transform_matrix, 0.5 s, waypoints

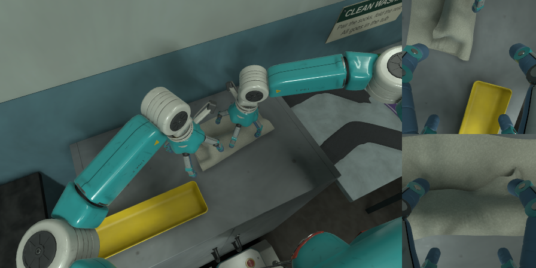R 523 -55 72, 6 2 -100, -69 -72 -6, 112, tips 0 -63 123, 62 0 124, 0 62 123, -62 0 124. L 462 115 170, 2 -28 -96, -48 -85 24, 115, tips 0 64 124, 64 0 123, 0 -64 123, -64 0 123. Camera 176 240 771, 46 -22 -86, -41 -91 2
right matrix: 0.718 -0.694 0.062 0.523 -0.696 -0.718 0.018 -0.055 0.032 -0.056 -0.998 0.072; gripper: 0.112; thumb: 0.000 -0.063 0.123; index: 0.062 0.000 0.124; middle: 0.000 0.062 0.123; ring: -0.062 0.000 0.124
left matrix: 0.878 -0.478 0.020 0.462 -0.453 -0.846 -0.281 0.115 0.151 0.237 -0.960 0.170; gripper: 0.115; thumb: 0.000 0.064 0.124; index: 0.064 0.000 0.123; middle: 0.000 -0.064 0.123; ring: -0.064 0.000 0.123

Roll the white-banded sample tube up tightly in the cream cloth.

right matrix: 0.718 -0.696 0.007 0.514 -0.696 -0.718 0.014 -0.055 -0.005 -0.015 -1.000 0.033; gripper: 0.108; thumb: 0.000 -0.059 0.123; index: 0.059 0.000 0.124; middle: 0.000 0.059 0.123; ring: -0.059 0.000 0.124
left matrix: 0.844 -0.534 0.049 0.461 -0.413 -0.706 -0.575 0.125 0.342 0.465 -0.817 0.175
